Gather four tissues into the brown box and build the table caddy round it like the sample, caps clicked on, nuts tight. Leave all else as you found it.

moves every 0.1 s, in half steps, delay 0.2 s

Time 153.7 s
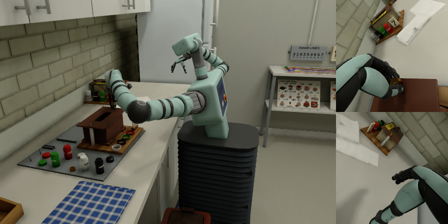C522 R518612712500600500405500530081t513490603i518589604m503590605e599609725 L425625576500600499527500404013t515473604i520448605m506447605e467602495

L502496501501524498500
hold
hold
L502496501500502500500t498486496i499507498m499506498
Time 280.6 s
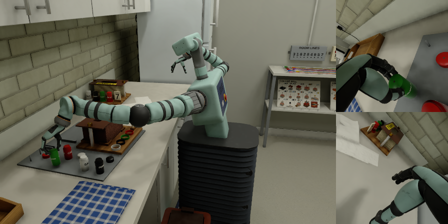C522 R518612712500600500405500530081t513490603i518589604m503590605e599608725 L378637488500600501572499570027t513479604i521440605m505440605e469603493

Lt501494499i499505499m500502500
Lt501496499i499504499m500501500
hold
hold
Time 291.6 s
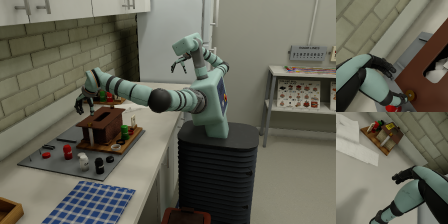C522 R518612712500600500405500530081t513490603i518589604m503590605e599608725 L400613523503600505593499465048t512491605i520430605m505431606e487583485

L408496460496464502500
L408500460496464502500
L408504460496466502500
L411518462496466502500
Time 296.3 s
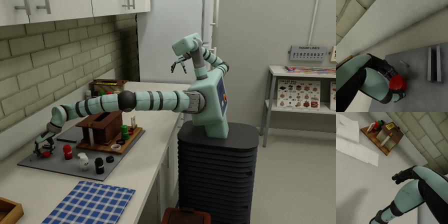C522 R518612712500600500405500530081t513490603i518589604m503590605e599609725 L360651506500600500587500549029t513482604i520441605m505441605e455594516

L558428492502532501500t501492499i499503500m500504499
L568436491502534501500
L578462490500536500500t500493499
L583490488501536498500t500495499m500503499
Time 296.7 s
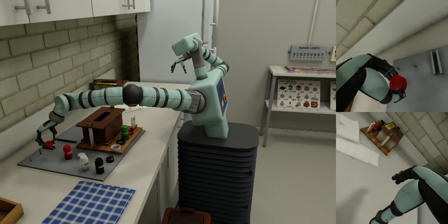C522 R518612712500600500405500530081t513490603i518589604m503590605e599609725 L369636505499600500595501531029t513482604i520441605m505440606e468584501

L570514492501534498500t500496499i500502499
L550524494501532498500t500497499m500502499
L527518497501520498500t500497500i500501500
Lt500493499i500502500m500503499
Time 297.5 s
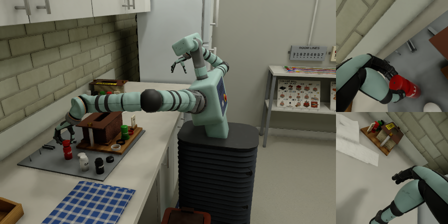C522 R518612712500600500405500530081t513490603i518589604m503590605e599609725 L386638503500600500600500499028t513482604i520441605m506441605e482586487

L501502498496500502500t500493499m500504499
L500504500496500502500t500494499i500503499
L502506501m500503499
L503508499t500494499i499502500
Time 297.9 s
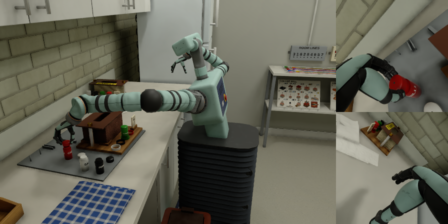C522 R518612712500600500405500530081t513490603i518589604m503590605e599609725 L386638502499600499600501499028t513482604i520441605m506441605e482586487

L503508499
Lt501494499m500504499
hold
hold
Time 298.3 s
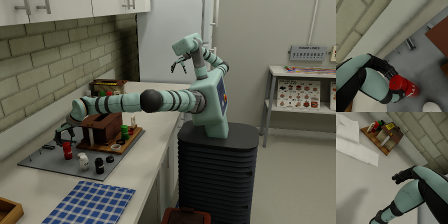C522 R518612712500600500405500530081t513490603i518589604m503590605e599609725 L386640502499600498600501499029t513482604i520441605m506440605e482586487

L503500499t500495499m500503499
L503504499501500503500t500497500i500502500m500502500
Lt500499500i500501500m500501500
Lt500501500i500499500m500499500
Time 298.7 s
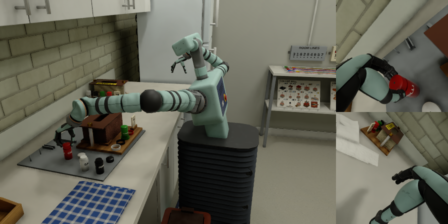C522 R518612712500600500405500530081t513490603i518589604m503590605e599609725 L386641502498600498600502499029t513482604i520441605m506441605e482586487

Lt500501500i500498500m500499500
Lt500502500i500498500m500498500
Lt500502500i500497500m500497500
Lt500504500i500496500m500496500
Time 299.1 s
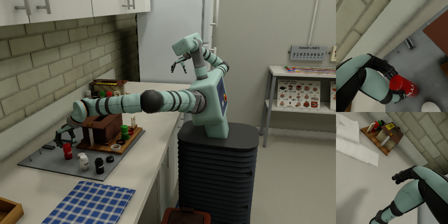C522 R518612712500600500405500530081t513490603i518589604m503590605e599609725 L386641502497600498600503499032t513484605i520439606m506439606e482586487

Lt500502500i500496500m500496500
hold
hold
L503494499
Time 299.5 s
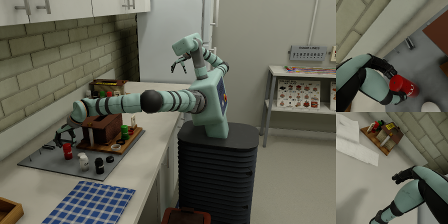C522 R518612712500600500405500530081t513490603i518589604m503590605e599609725 L386641502497600498600503499039t513487605i520435606m506434606e482586487

L503482499502500497500
L503470499505500496500
L503478499
L503490499501500498500
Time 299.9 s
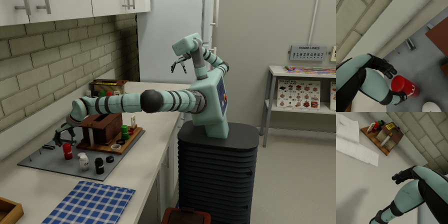C522 R518612712500600500405500530081t513490603i518589604m503590605e599609725 L386638502499600500600501499040t513487605i520435606m506434606e482586487

hold
Lt500496500i500503500m500504500
Lt500491500i500509500m500509500
Lt500487500i500513500m500513500
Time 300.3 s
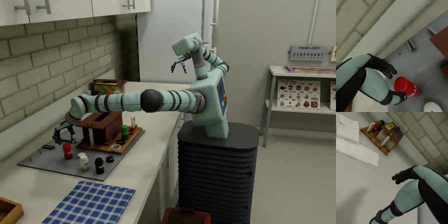C522 R518612712500600500405500530081t513490603i518589604m503590605e599609725 L386637502500600500600500499039t513486605i520435606m506435606e482586487

Lt500488500i500513500m500512500
Lt500495499i499504499m499504499
Lt502481493i498510496m499510495
Lt500498500i500502500m500502500
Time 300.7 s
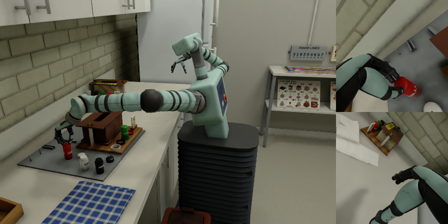C522 R518612712500600500405500530081t513490603i518589604m503590605e599609725 L386637502500600500600500499013t513473604i520448606m506448606e482586487

Lt501488496i499508498m500507498
Lt503479489i498512495m499511495
Lt500502501i500499500m500500501
Lt499510504i501495502m501495503
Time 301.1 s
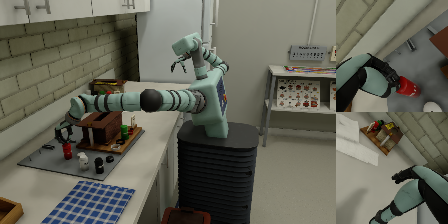C522 R518612712500600500405500530081t513490603i518589604m503590605e599609725 L386637502500600500600500499000t514461601i519455604m505456602e482586487

L502502501m501494503
L503508499i501498501
L503512499
L503516499
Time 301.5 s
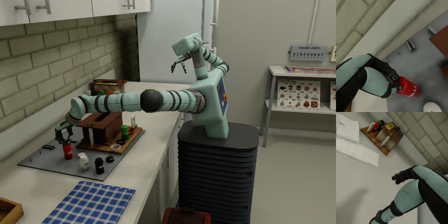C522 R518612712500600500405500530081t513490603i518589604m503590605e599608725 L386638502500600501600500499006t513470604i519451605m505451605e482586487

L501522498
L500528496m500498501
L500528496t501501500
L500526496
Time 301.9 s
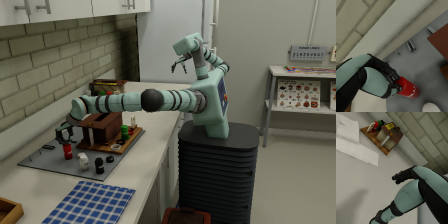C522 R518612712500600500405500530081t513490603i518589604m503590605e599608725 L386639503499600501600501499007t512470604i520451605m505451605e481586487

L500516496
L500506496i501499501
L502498497t501501501m501497502
L504490498t501504501i501495501m501494502
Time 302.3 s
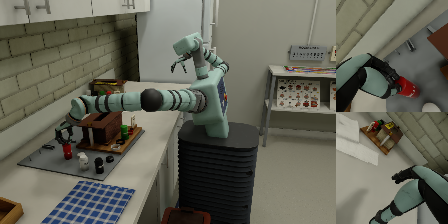C522 R518612712500600500405500530081t513490603i518589604m503590605e599608725 L386639503499600500600501499007t512471604i520451605m505451605e481586488

L505490499t500509500i502488500m500487501
Lt500514499i500485499m500483499
Lt500514500i499486500
L503496499t500510500m500493499
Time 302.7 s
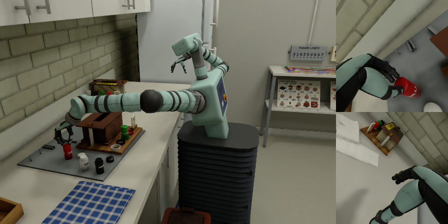C522 R518612712500600500405500530081t513490603i518589604m503590605e599609725 L386638502500600500600500499026t513479605i521441605m506439606e482586487

Lt500505500
Li500499500
hold
L503498499
L503506499
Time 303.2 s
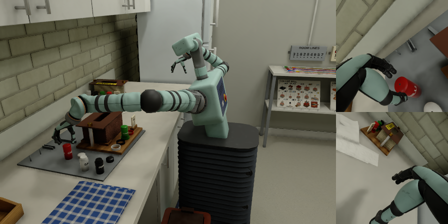C522 R518612712500600500405500530081t513490603i518589604m503590605e599609725 L386637502500600500600500499043t513488605i520433606m506432605e482586487

L502516501
L502516501
L503512499
L503506499
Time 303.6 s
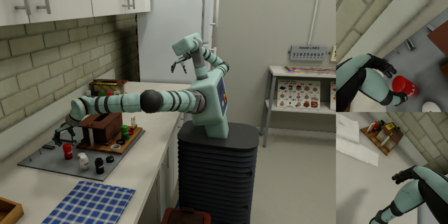C522 R518612712500600500405500530081t513490603i518589604m503590605e599609725 L386640502500600500600500499043t513488605i520433606m506432605e482587487

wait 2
Lt500497500i500503500m500503500
Lt500495500i500505500m500505500
Lt500495500i500505500
Lt500495500i500505500m500505500
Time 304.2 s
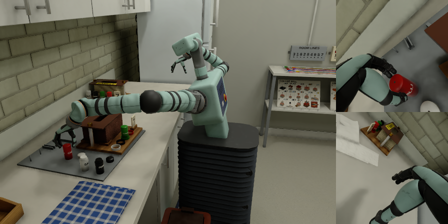C522 R518612712500600500405500530081t513490603i518589604m503590605e599609725 L386642502500600500600500499041t513487605i520434606m506434605e481587487

Li500503499m500502499
Lt501482496i499510498m499509498
Lt503469489i498516495m499514495
Lt503468487i498517495m499515495
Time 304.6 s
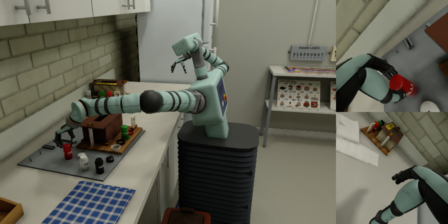C522 R518612712500600500405500530081t513490603i518589604m503590605e599609725 L386642502500600500600500499031t513482605i520439605m506439605e481587487

Lt503473490
L502488501t502479493i499513497m500511497
L502480501t501484496i499510498m501508498e499488506
L503472499t500489497i499508499m501505499e499486506
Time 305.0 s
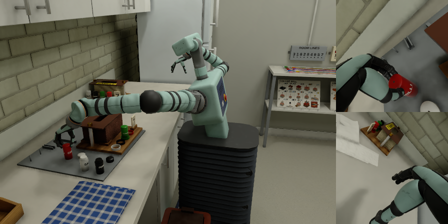C522 R518612712500600500405500530081t513490603i518589604m503590605e599609725 L386641502500600500600500499026t513479604i520440605m504441604e482587487

L503466499t500492498i499506499m500504499e499496502
L503478499t500494499i499505499m500503499e497502501
Lt501496499i499504499m500502499e496500502
Lt501497500i499503500
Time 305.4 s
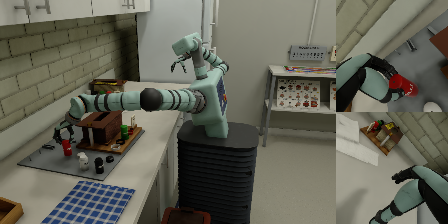C522 R518612712500600500405500530081t513490603i518589604m503590605e599608725 L386636502500600500600500499028t512481604i521441605m505440605e482585487

Li499502500m500501500
hold
Lt500497499
Lm500501500
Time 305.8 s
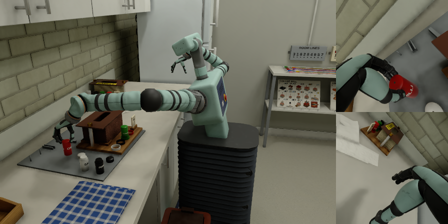C522 R518612712500600500405500530081t513490603i518589604m503590605e599608725 L386636502500600500600500499029t513482605i520441606m505440605e482585487

L503478499500504500500t500498500i500501500
L502446501500514500500t500496500
L502420501500520500500t501493499i500503499m500502499
L503404499500520500500t501494499
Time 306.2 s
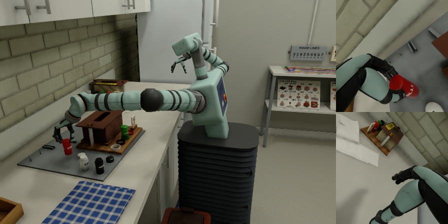C522 R518612712500600500405500530081t513490603i518589604m503590605e599608725 L386633502500600500600500496030t513483605i520440606m505440605e482585487

L507398504500520500500t500496499
L515400511500520500500t500497500i499502500m500501500
L528410523499522502500
L548428537499522502500t500494499i499504500m500502500
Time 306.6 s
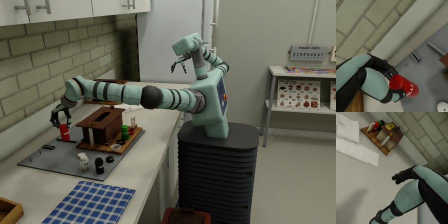C522 R518612712500600500405500530081t513490603i518589604m503590605e599608725 L387612503500600500598500480029t513482605i520440605m505440605e481581490

L566452550500520500500t500495499i500503499
L577474559501520498500t500496499
L579488562503520499500t501497499i500502499m500501499
L578496564503520499500t501498500
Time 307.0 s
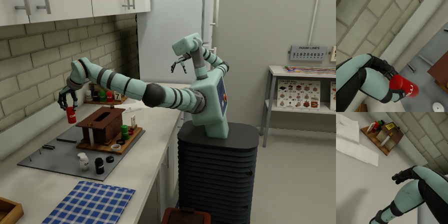C522 R518612712500600500405500530081t513490603i518589604m503590605e599608725 L398599512499600500594501465029t513482605i520440606m505440605e488581485

L578500564501522498500t501497500
L580500565501522498500t500493499i499504500m500503500
L580498565501520498500t501488497i499505499m500504499
L581498563501520498500t501489498
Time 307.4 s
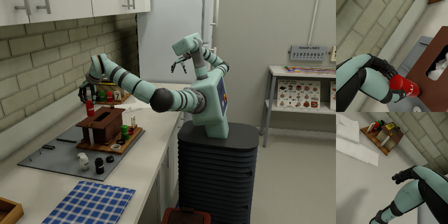C522 R518612712500600500405500530081t513490603i518589604m503590605e599608725 L415599526499600500587501450030t513482605i520440605m505440605e495584481

L580500565501522498500t500493499i499504499m500503499
L580502565502522497500t500496499m500502499
L578514561502522497500t500496499i500503499
L573532557501520498500t500497500i500502500m500501500e507514492
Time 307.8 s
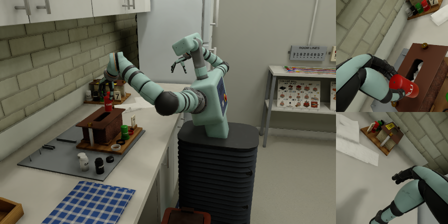C522 R518612712500600500405500530081t513490603i518589604m503590605e599608725 L432599541498600500578501437028t513481605i520440605m505440605e498586479

L559556546503520499500t500495499i500503500m500502500e509522492
L539578532503522499500t501490498i499505499m500504499
L522592518502522497500t501491498i499505499m500504499
L510596506502520497500t500494499i499504499m500503499
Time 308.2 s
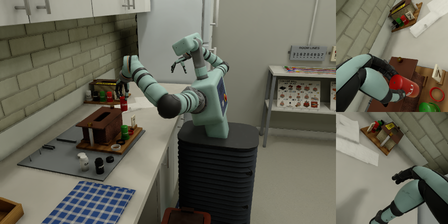C522 R518612712500600500405500530081t513490603i518589604m503590605e599608725 L446608552498600500567501426029t513482605i520441606m505440605e501590477

L504586500501520498500t500496499i499503499m500502499
L503568499502522501500t500497500i500502500m500501500
L503544499502516501500
L503516499500506500500t501492498i499504499m500503499
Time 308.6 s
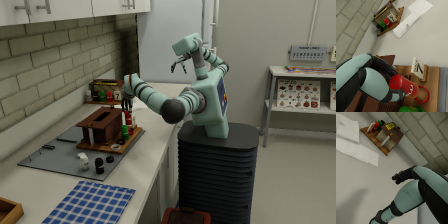C522 R518612712500600500405500530081t513490603i518589604m503590605e599608725 L447628553500600501554501416029t513482604i520441605m505440605e504593475

L503500499t501493499i499504499m500503499
Lt501495499i499503499m500502499
hold
Lt500495499
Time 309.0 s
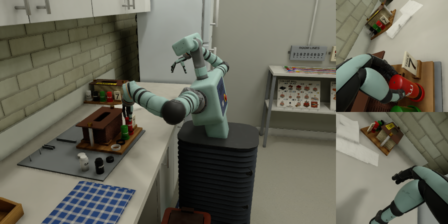C522 R518612712500600500405500530081t513490603i518589604m503590605e599608725 L448633553499600501549501413029t513482604i520441605m505440605e504593475

Lt500493498i500504499m500503499
L501496498t500490498i500505499m500504499
Lt501489498i499506499m500505499
L501498498t501486497i499507498m500506498
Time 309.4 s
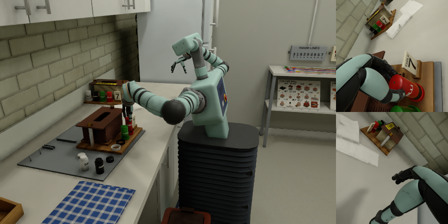C522 R518612712500600500405500530081t513490603i518589604m503590605e599608725 L448633553500600501549501413028t513481604i520441605m505440605e504593475

Lt501487497
Lt501489498i499506499
Lt501491498m500504499
L501498498i499505499
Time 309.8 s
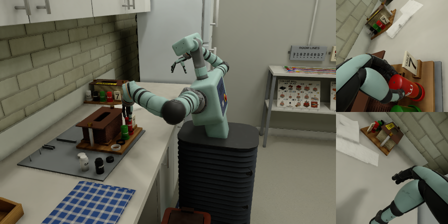C522 R518612712500600500405500530081t513490603i518589604m503590605e599608725 L447633553500600501549501413027t513481604i520441605m505441604e504593475

L501502498t501492498i499505499
L501508498501502498500t501493499i499504499m500503499
L503510499e496508500
L503510499500500500500t500491498
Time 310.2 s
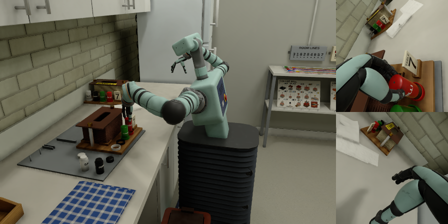C522 R518612712500600500405500530081t513490603i518589604m503590605e599608725 L447633553500600501549501413028t513481604i520441605m505441605e504593475

L503508499t500490498i499505499m500504499
L503506499
L503504499
L501502498
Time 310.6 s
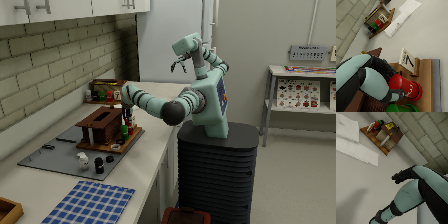C522 R518612712500600500405500530081t513490603i518589604m503590605e599608725 L447636553500600502549501413028t512481604i520441605m505441605e504594475

hold
hold
hold
L502502501
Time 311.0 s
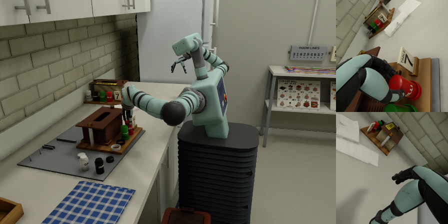C522 R518612712500600500405500530081t513490603i518589604m503590605e599608725 L447637553500600502549501413028t512481604i520441605m505440605e504594475

L502506501502500501500
hold
hold
L501500498
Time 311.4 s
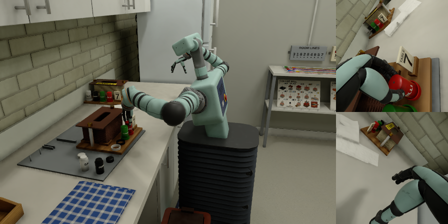C522 R518612712500600500405500530081t513490603i518589604m503590605e599608725 L447638553500600502549502413028t512481604i520441605m505441605e504594475

hold
Lt501493499i500504499m500503499
Lt500498500i500501500m500501500
L501498498t500501500i500499500m500499500
Lt500501500i500498500m500498500
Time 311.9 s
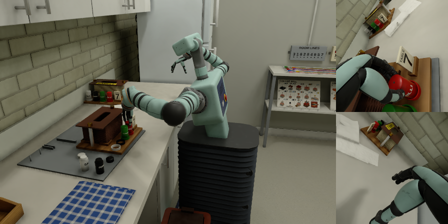C522 R518612712500600500405500530081t513490603i518589604m503590605e599608725 L447638553500600502549502413030t512483604i520440605m505440605e504594475

Lt500502500i500498500m500498500
Lt500502500i500497500m500497500
L503496499t500505500i500495500m500495500
Lt500504500
Li500497500
Lm500499501
L500492500
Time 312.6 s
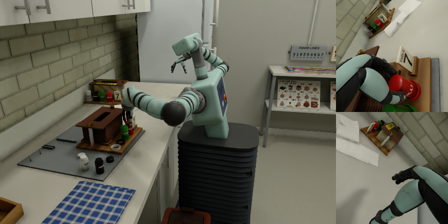C522 R518612712500600500405500530081t513490603i518589604m503590605e599608725 L447638553500600502549502413040t512487604i520435605m505434605e504594475

L502468501
L503448499
L503462499
L503486499
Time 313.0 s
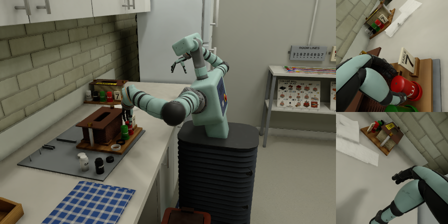C522 R518612712500600500405500530081t513490603i518589604m503590605e599608725 L447634553500600502549502413041t512488604i520434605m505434606e504594475

hold
hold
L496480472t500503500i500497500m500497500
L488466442
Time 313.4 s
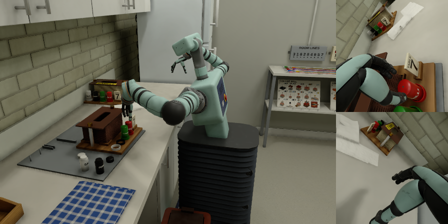C522 R518612712500600500405500530081t513490603i518589604m503590605e599608725 L447631553500600502549502413041t512488604i520434605m505434606e504593475

L483472418i500497500
L477486404498500499500e529528489
L476494398m500499500e523528492
L475498395497500501500e519520495
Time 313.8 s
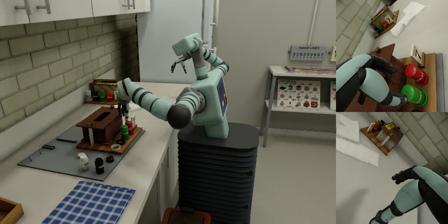C522 R518612712500600500405500530081t513490603i518589604m503590605e599608725 L443626537500600503549502413047t512490604i520431605m505431606e510599473

L475498395e515508497
L477500396e510502499
L478512399e503506499
L478526406e496506500
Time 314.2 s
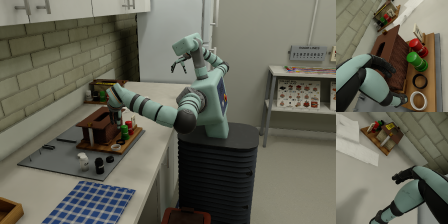C522 R518612712500600500405500530081t513490603i518589604m503590605e599609725 L438626514500600502549502413048t512491604i520430605m505430606e514602472

L483556425496500500500e496508500
L489578447e503514499
L496578472e503516499
L499564490497498501500
